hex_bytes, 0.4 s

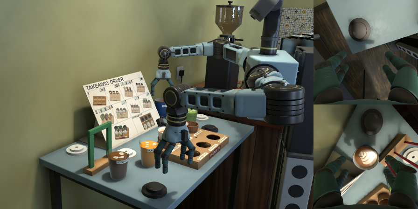R 47 469 1728, 0 100 0, 100 0 8, 87, tips 18 -52 131, 19 51 132, -19 52 132, -19 -51 131. L 73 482 929, 0 100 0, 79 0 61, 85, tips 19 51 131, 19 -50 131, -19 -51 131, -19 50 131. Base. Camera 612, 1 30 95, 100 -4 0

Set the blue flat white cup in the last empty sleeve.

7F27F99FD8008008003798008008008008008008008008008008008008008008008008008003D1800800800800800800800800800800800800800800800
